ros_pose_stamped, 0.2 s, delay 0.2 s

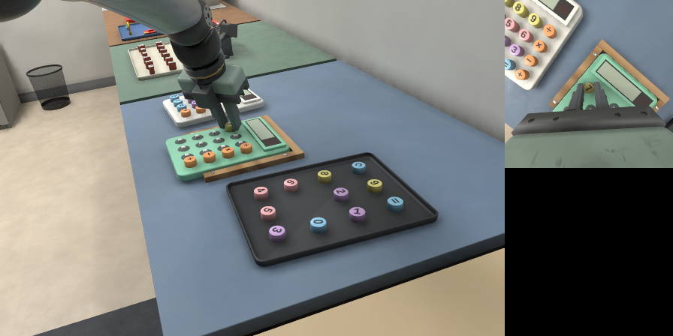R 473 663 34, 26 26 -93, 71 -70 0, 19. Camera 312 -73 369, 22 83 -51, 95 -31 -10
pose: {position: {x: 0.4732, y: 0.6634, z: 0.0343}, orientation: {x: -0.906, y: -0.381, z: -0.171, w: 0.071}}
gripper: {position: 0.0190}

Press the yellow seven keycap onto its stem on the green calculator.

pose: {position: {x: 0.4743, y: 0.6632, z: 0.0343}, orientation: {x: -0.906, y: -0.380, z: -0.170, w: 0.073}}
gripper: {position: 0.0340}
